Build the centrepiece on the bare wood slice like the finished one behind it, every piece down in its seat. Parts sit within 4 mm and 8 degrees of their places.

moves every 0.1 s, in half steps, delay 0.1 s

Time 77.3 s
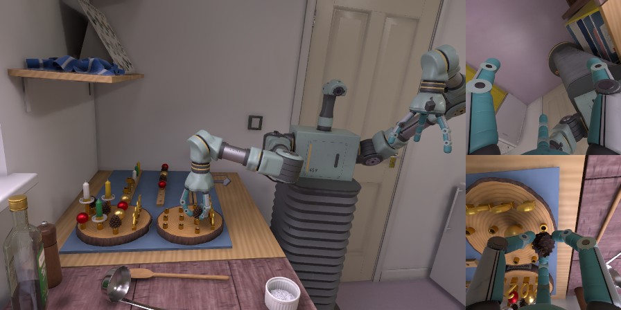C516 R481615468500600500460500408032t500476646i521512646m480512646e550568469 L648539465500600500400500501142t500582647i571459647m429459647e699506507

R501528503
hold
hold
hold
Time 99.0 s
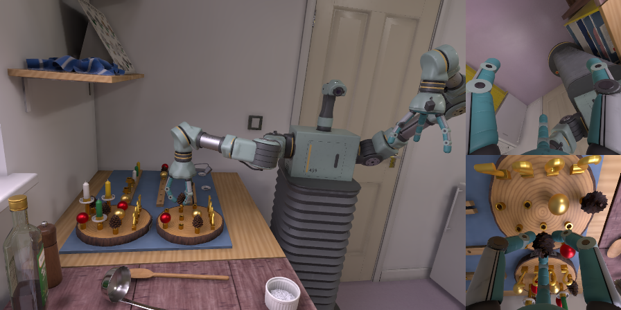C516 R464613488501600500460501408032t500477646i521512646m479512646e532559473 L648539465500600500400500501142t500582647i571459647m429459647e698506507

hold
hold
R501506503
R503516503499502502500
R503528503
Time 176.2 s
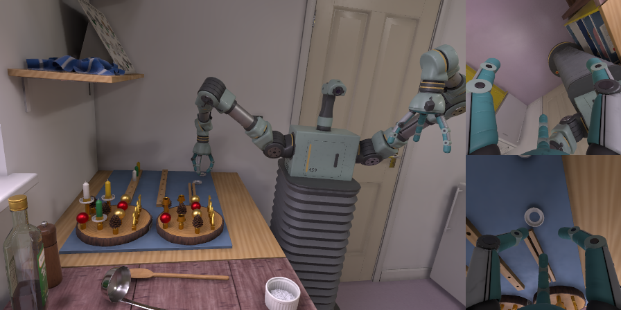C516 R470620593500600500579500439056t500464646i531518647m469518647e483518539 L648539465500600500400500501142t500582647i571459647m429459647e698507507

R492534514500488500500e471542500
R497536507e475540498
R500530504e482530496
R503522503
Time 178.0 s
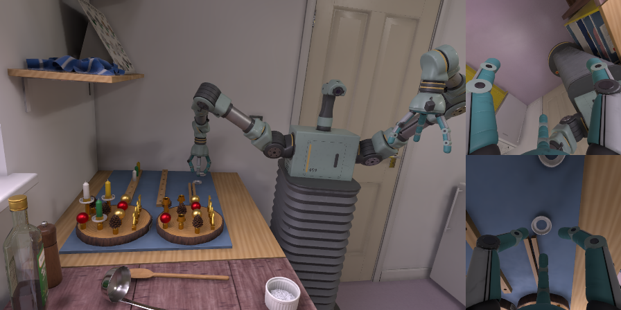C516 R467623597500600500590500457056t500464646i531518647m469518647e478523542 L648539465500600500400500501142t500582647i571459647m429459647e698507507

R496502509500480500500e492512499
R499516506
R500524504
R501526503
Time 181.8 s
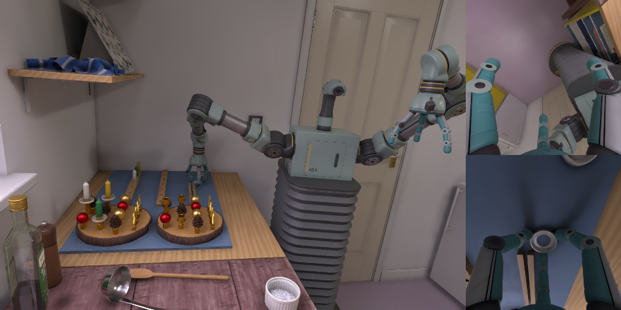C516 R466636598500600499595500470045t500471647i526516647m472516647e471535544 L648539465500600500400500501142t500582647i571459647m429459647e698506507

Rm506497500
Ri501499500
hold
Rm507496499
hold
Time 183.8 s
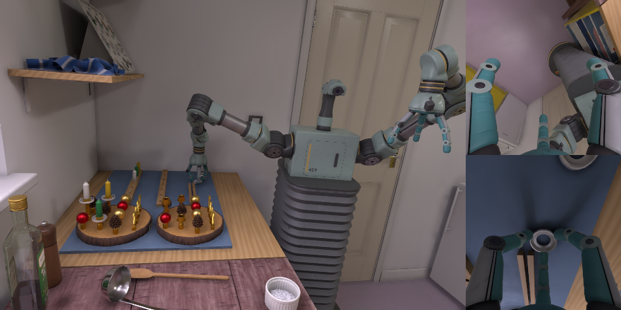C516 R466635599500600500595500470040t500472646i525514646m476514647e471535544 L648539465500600500400500501142t500582647i571459647m429459647e698506507

R505424465500504500500
R503418434500508500500
R504420401500512500500
R505428380500516500500
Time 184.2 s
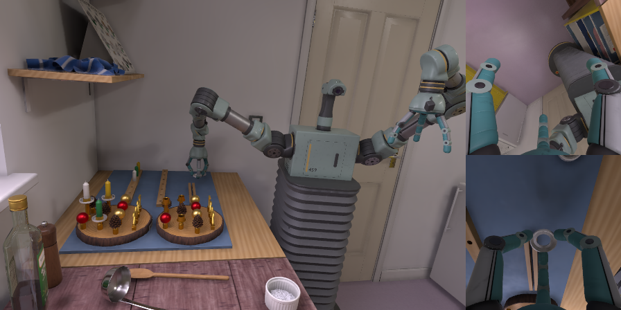C516 R466624592500600500594500467040t500472646i525513646m476514647e476528538 L648539465500600500400500501142t500582647i571459647m429459647e698507507

R507438367498518499500i493498498m507495498
R506446363498518499500
R507452361498518499500
R506456358498518499500
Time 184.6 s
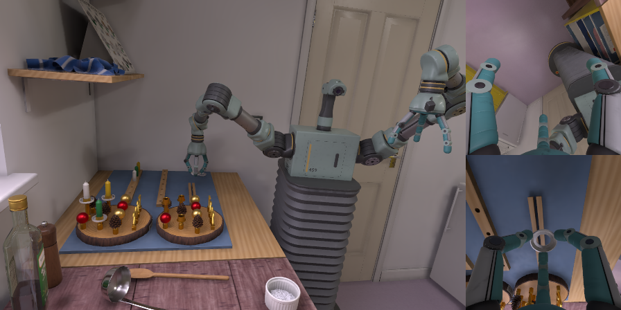C516 R466614572500600500591500458040t500472646i525514646m476514647e489522518 L648539465500600500400500501142t500582647i571459647m429459647e698506507

R507460356498518499500
R508462355498518499500
R508466355498518499500
R508468355500520500500
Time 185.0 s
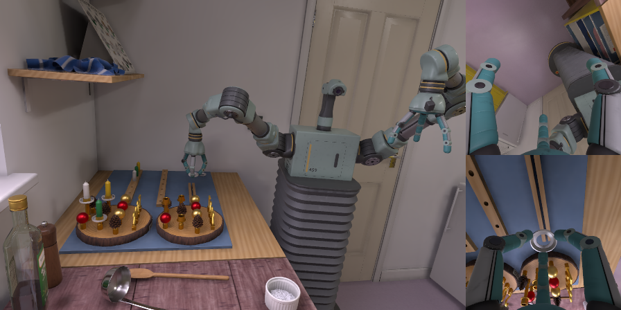C516 R466608549500600500586500450040t500472646i525514646m475514647e505523500 L648539465500600500400500501142t500582647i571459647m429459647e698506507

R506472354500520500500
R506474354498520499500t500506498i495496498m509496497
R506476354498518499500
R506478354498518499500
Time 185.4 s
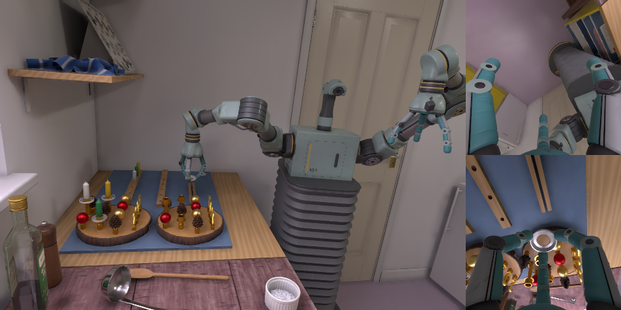C516 R466604525500600500580500441040t500472646i525514646m476514647e520529487 L648539465500600500400500501142t500582647i571459647m429459647e698506507

R506482354498518499500
R507484352498520499500
R507488352498520499500i493497498m507494497
R507492352498520499500
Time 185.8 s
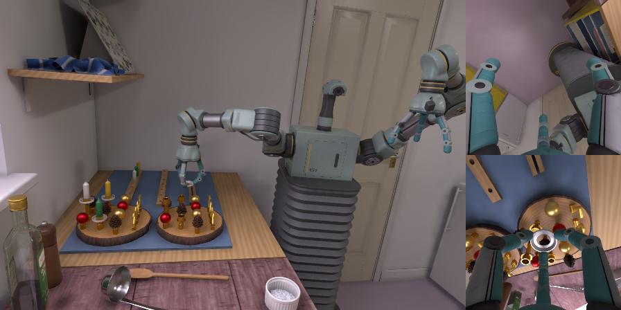C516 R466601502500600500574500433040t500472646i525514646m476514647e531535480 L648539465500600500400500501142t500582647i571459647m429459647e699506507

R506500358499518502500e530550476
R505510371499516502500
R504524401497512501500
R505536434498508499500
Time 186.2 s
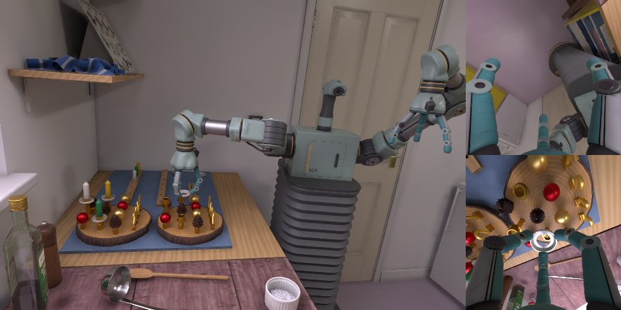C516 R466602479500600501567501426040t500472646i525514646m476514647e536543476 L648539465500600500400500501142t500582647i571459647m429459647e699506507

R502542466
R502540486
R501532498
R501520503
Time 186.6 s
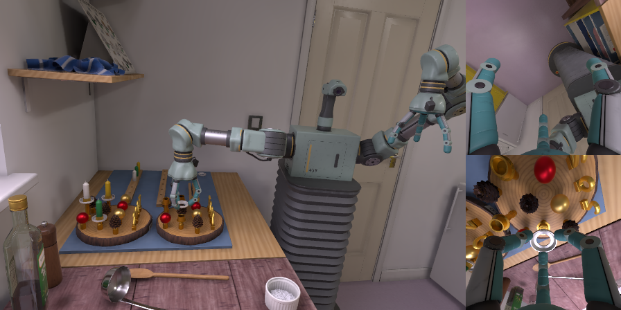C516 R466609473500600500565500424040t500472646i525514646m476514647e536550474 L648539465500600500400500501142t500582647i571459647m429459647e698506507

R501512503
R501506503
hold
hold
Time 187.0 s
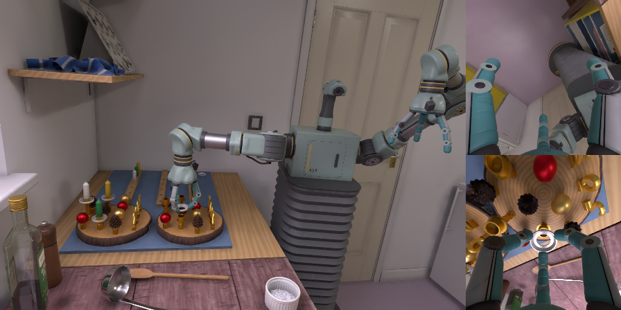C516 R466611473500600500565500424040t500472646i525514646m476514647e536553473 L648539465500600500400500501142t500582647i571459647m429459647e698506507

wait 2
R501506503
R501514503501502503500
R504526502503502503500
R504534502
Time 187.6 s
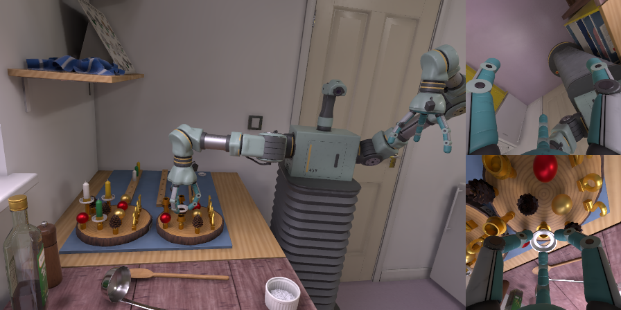C516 R466612473500600500565500424040t500472646i525514646m476514647e536554473 L648539465500600500400500501142t500582647i571459647m429459647e698506507

R504532502
R501526503
hold
R501506503
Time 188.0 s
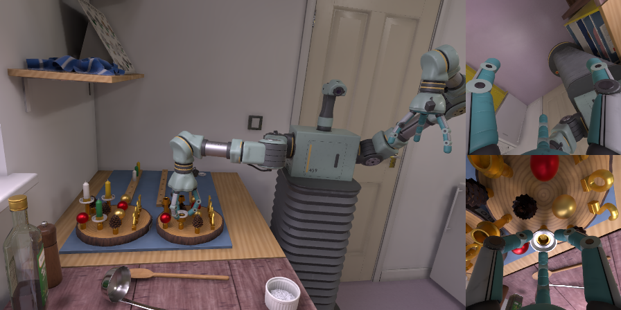C516 R467618473499600501565502424040t500472646i525514646m476514647e537559472 L648539465500600500400500501142t500582647i571459647m429459647e698506507

hold
hold
hold
R501504503t500504499i495498499m506497499
R501508503t500501500i498499500m502499500
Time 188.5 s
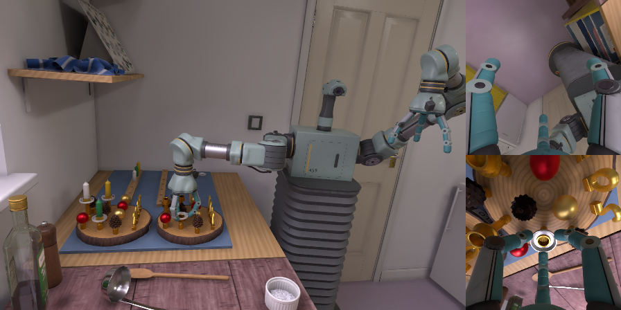C516 R467619473499600501564502424040t500472646i525514646m476514647e537560472 L648539465500600500400500501142t500582647i571459647m429459647e698506507

R501512503t500499500i501500500m499500500
R501510503t500498500i502501500m498501500
Rt500497500i503502500m497501500
R501500503t500496500i504502500m497502500
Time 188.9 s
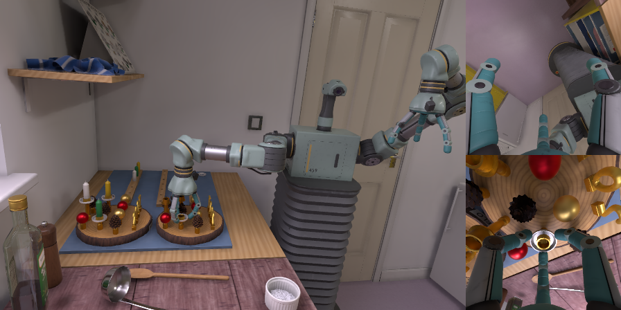C516 R467621473499600501565502424044t500470647i526515647m474515648e537561471 L648539465500600500400500501142t500582647i571459647m429459647e698506507

R501486503t500495500i504502500m495503499
R500470504i503502500
R500444520
R501426542t500499500
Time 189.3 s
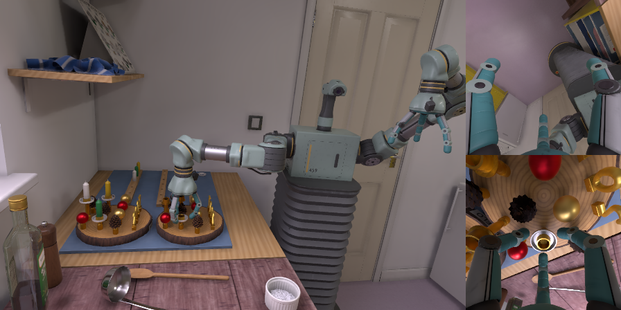C516 R467620473499600501564502424054t500465647i530517647m470517647e537560471 L648539465500600500400500501142t500582647i571459647m429459647e698506507

R501422577500504500500
R500428607
R501442632500506500500
R500456642500508500500e476432524
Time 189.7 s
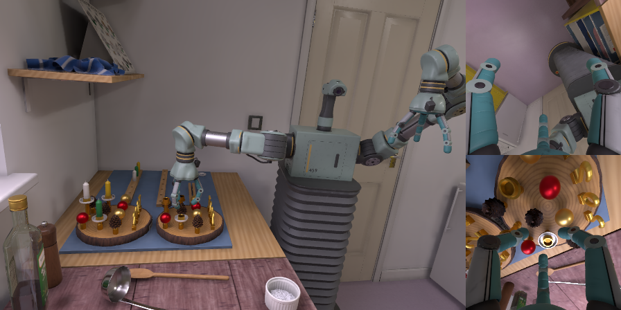C516 R467609482499600501564502423056t500464647i531518647m469518647e537550473 L648539465500600500400500501142t500582647i571459647m429459647e698506507

R501470649500508500500e467442525
R501478651501508498500e457446529
R501484651503508499500
R501490651503508499500
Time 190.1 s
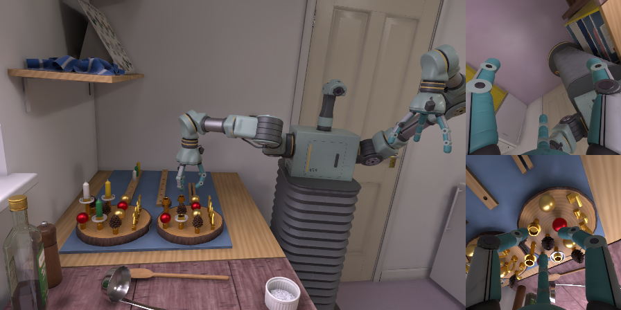C516 R467603505499600500560501420056t500464647i531518647m469518647e532540478 L648539465500600500400500501142t500582647i571459647m429459647e698506507

R500494653502508501500
R502496654500508500500
R502500654500508500500
R502502652500508500500
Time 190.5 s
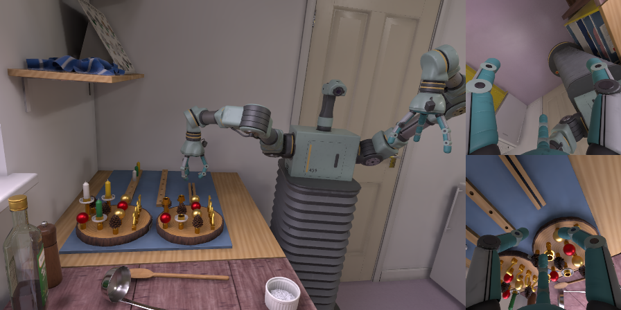C516 R467602528499600501557501418056t500464647i531518647m469518647e521533484 L648539465500600500400500501142t500582647i571459647m429459647e698506507

R502506652501508498500
R501506651
R501508651501506498500
R502512652500508500500
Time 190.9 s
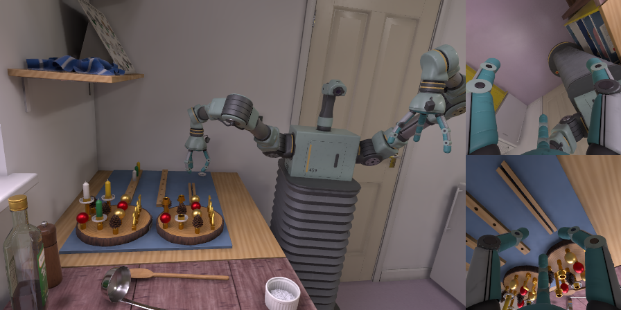C516 R467603552499600500553501415056t500464647i531518647m469518647e506528496 L648539465500600500400500501142t500582647i571459647m429459647e698507507

R502514652502508501500e407486605
R502516652502508501500
R501518651502508501500
R503520650500508500500
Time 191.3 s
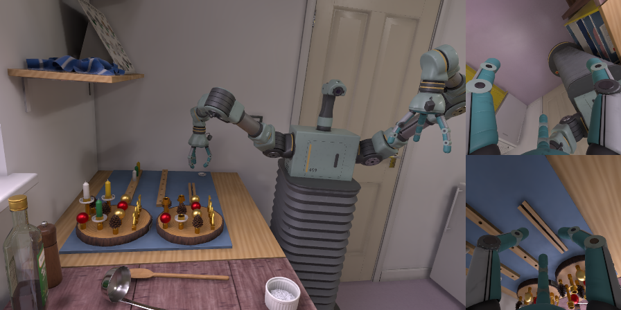C516 R468605576499600500550501413056t500464647i531518647m469518647e490525514 L648539465500600500400500501142t500582647i571459647m429459647e698506507

R501524649500508500500
R501526649500508500500
R501530649
R502534648503506499500e434572619
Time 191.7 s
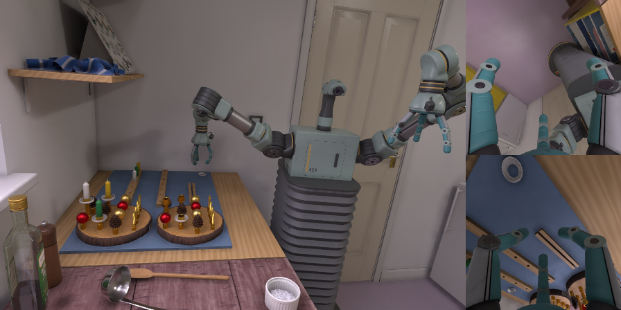C516 R468609599500600500546500411056t500464647i531518647m469518647e478527535 L648539465500600500400500501142t500582647i571459647m429459647e698507507

R503540641503506499500e433608612
R502546632502508501500e435644602
R502554604e448644582
R501558572e465626559
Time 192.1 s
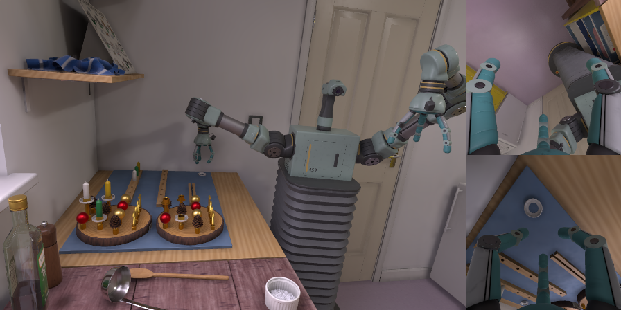C516 R468615622500600500543500410056t500464647i531518647m469518647e467542554 L648539465500600500400500501142t500582647i571459647m429459647e698507507

R501554542e481586533
R502546521e491550516
R505532509
R505522504
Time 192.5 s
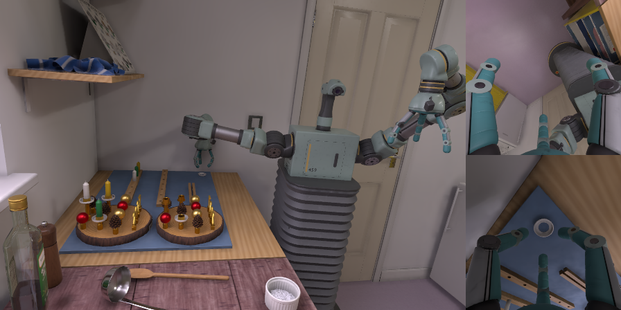C516 R468624631500600500542500409056t500464647i531518647m469518647e463558562 L648539465500600500400500501142t500582647i571459647m429459647e698507506

R503512503
R501506503
R501502503
hold
